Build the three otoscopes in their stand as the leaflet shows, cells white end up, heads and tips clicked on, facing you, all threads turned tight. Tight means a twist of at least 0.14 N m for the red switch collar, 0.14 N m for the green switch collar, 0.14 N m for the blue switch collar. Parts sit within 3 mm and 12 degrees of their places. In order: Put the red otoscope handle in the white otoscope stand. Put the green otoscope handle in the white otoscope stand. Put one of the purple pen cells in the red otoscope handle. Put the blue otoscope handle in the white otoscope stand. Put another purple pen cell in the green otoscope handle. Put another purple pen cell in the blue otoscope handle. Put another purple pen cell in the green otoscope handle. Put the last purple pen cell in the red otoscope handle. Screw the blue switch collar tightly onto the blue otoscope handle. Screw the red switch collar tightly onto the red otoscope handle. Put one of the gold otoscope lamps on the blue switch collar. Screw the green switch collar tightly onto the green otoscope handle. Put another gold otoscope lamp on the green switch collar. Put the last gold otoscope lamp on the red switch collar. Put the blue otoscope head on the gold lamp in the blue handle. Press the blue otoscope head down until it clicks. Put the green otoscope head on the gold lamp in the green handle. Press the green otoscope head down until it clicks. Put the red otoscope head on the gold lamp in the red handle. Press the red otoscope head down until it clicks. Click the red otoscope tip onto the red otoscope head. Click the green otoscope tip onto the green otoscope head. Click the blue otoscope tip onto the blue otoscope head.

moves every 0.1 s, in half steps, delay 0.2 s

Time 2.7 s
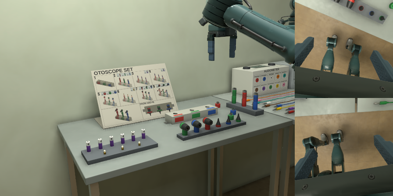C514 R653533541500600500581500559110e724473516 L568529509500600499581501558110e547486438

hold
B503501499
B512503495
B525505491
B538507486
B549510483
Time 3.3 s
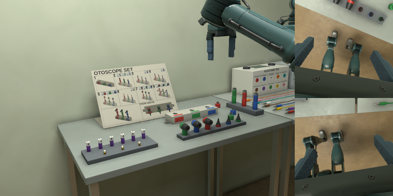C514 R653532543499600501581500558110e723473516 L567529512499600500582501557110e546486440

B556511480
B562512478
B564513476
B564513476
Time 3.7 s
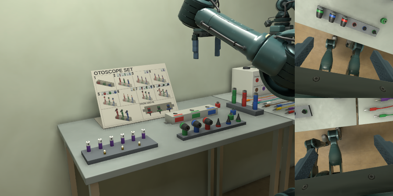C514 R643533558500600500584500554110e714473526 L556529531500600500585501553110e532486458

B561512478
B556511480
B548509482
B538507486
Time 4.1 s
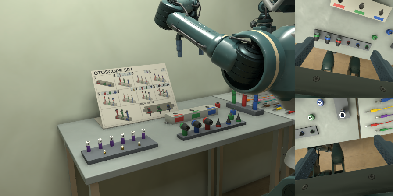C514 R634533575500600500587500549110e701473541 L545529554500600499588501548110e515486485

B526505491
B513503495
hold
hold
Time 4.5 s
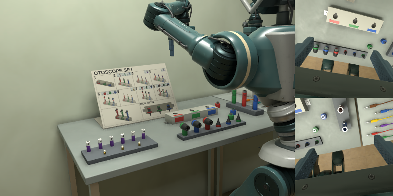C514 R627533589500600500589500545110e693473551 L538529571500600499590501544110e506486503

hold
hold
hold
hold
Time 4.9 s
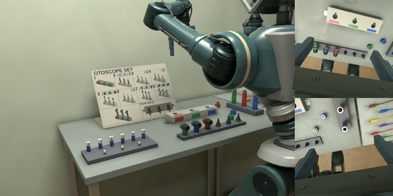C514 R628533588500600500589500545110e693473551 L538529571499600499590501544110e505486504

hold
E509501
E529504
E548507
E553508
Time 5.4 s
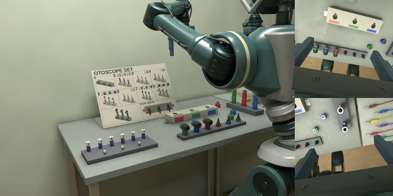C514 R628533588500600500590500545110e693473551 L538529571499600499590501544110e505486504

E539506
hold
hold
hold
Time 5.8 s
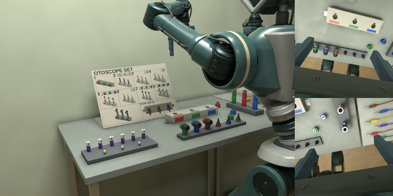C514 R628533588500600500590500545110e693473551 L538529571499600499590501544110e505486504

hold
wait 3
R508500503500502500500
R525498506503504500500
R547498510504510498500
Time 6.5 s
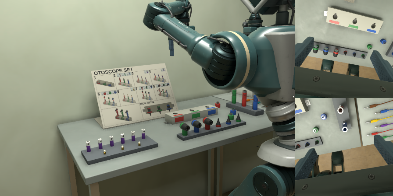C514 R628533588500600500590500545110e693473551 L538529571499600499590501544110e505486504

R568500513504514498500
R584502515503516500500
R594510510503518500500e567546470
R599520504501518498500e568556469
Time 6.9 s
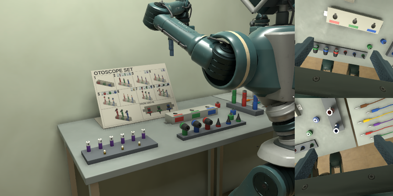C514 R639532591500600503593498537110e700476549 L538529571500600499590501544110e505486504

R596532499500518500500e567570470
R585544496497516500500e563588479
R566554492497510500500e551594488
R546560492496506499500e536594499
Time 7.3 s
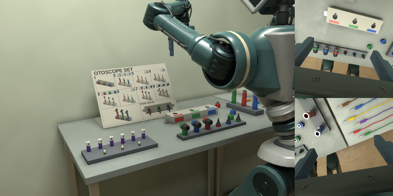C514 R659537592500600504597499525110e714489542 L538529571500600499590501544110e505486504

R526560489494502501500e522594507
R507558490494496501500e511594516
R492552494498492499500e500586523
R482542497500492497500e492576524
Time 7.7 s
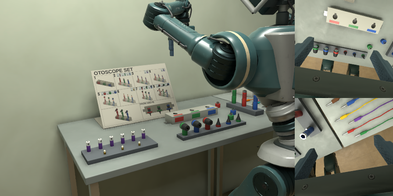C514 R668550590499600500598501521110e723509541 L538529571500600499590501544110e505486504

R477532498501492498500e487562528
R478524499500492500500e486544522
R481516498500492500500e487530518
R488508499e492518511
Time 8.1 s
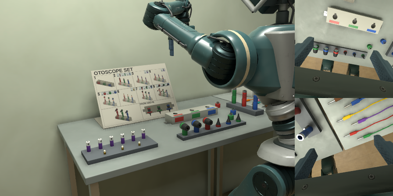C514 R664557589500600500596500526110e722525546 L538529571499600499590501544110e505486504

Re498506503
hold
hold
hold
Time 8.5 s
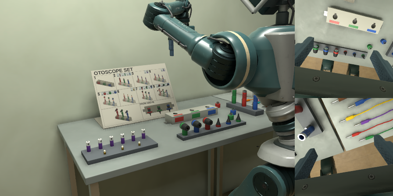C514 R662559589500600500595500530110e720530549 L538529571500600499590501544110e505486504

R478508506500498500460e479530524 L489514484500500500460
R454516511500494500460e458550546 L475530466500500500460
R428524516501490498460e443554560 L460548450500500500460
R414530518501490498460e433538563 L451558439500500500460
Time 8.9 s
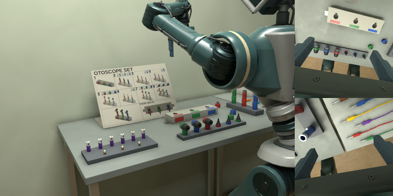C514 R659561590499600500595501531104e719532550 L537531569499600500590501544104e504486503

R407534521500490500460e434526558 L447562433500500500460
R404534521500488500460e434508555 L446562432500500500460
R407536521500490500468e439498549 L447564431498500499460
R414534518502490501500e445490541 L447564431498500499467
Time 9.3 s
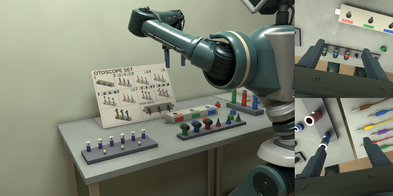C514 R641567594500600500593500538068e706541563 L526543556499600500590501544068e492491491

R436534515502492501500e460492527 L447562431
R458530509500494500500e475492516 L447562431
R480520503e490496507 L447562431
R494506501 L446562432
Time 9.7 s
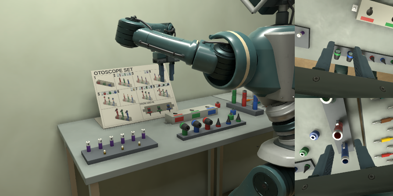C514 R626574598501600500590499544040e694539572 L515556542500600500590500544032e482499476

L446562432
L447564431500498500500
R500500500 L447564431
L447562431
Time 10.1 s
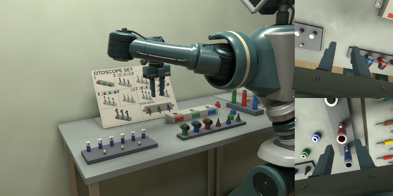C514 R624576598501600500590500544040e692539573 L505568529500600500590500544030e477509459

L447562433
L452560437
L465552454
L477542470
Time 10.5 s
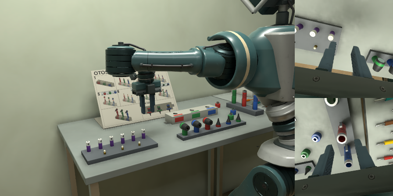C514 R624576598500600500590500544040e692539573 L492583513501600500590500544030e476518441

L488524486
hold
hold
hold
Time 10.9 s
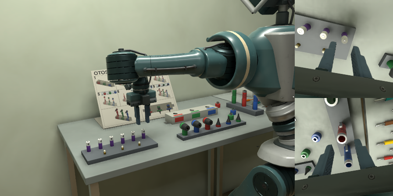C514 R624576598500600500590500544040e692539573 L488590508501600500590500544030e478522433

hold
R495514504
R491528506
R494540505
R497546500
R500544500
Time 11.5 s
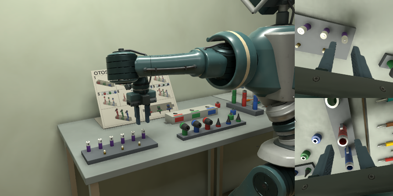C514 R623579599501600500590500544040e691540573 L488590508500600500590500544030e478522433

R500536500
R500520500
R500508500
hold
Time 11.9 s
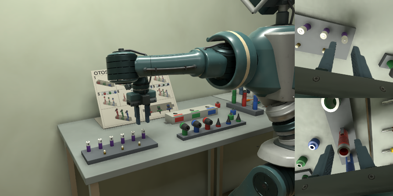C514 R623587599501600500590500544040e691543572 L488590508500600500590500544030e478522434

R500500500500500500477
hold
hold
hold
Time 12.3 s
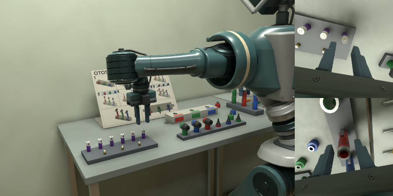C514 R623588599501600500590500544039e692543572 L488590508500600500590500544030e478522434

hold
hold
R500500500500500500493
R500500500500500500504
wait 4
R500476500
R496452499
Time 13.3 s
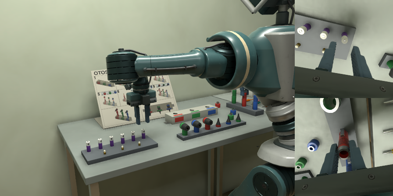C514 R623588599501600500590500544021e692543572 L488590508500600500590500544030e478522434

R472442491
R444452481e455480527
R420470473e436478532
R405486470e426476532
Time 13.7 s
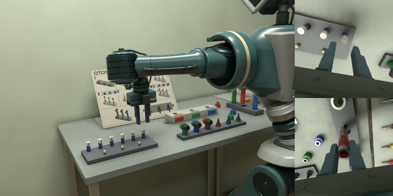C514 R621581598500600500590500544021e689541574 L488590508500600500590500544030e478522434

R399494468e416482529
R398496466502500501500e410490523
R399496465e407482518
R401496466e409480512
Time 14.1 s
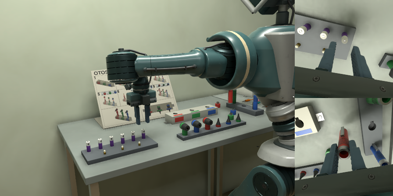C514 R599576591501600500590499544021e674537581 L488590508500600500590500544030e478522434

R398496466e406486505
R398498466
R399498468
R399496465
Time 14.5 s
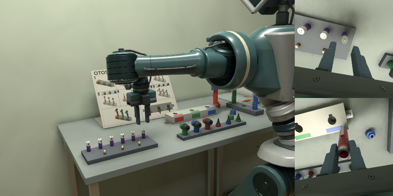C514 R580576585501600500590499544021e654533583 L488590508500600500590500544030e478522434

R401496466
R401496466
R399496468
R398496466
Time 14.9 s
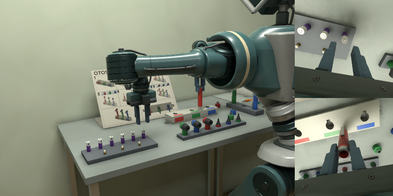C514 R556575577501600500590499544021e632532580 L488590508500600500590500544030e478522434

R401498466
R408502469
R430508477
R451512486
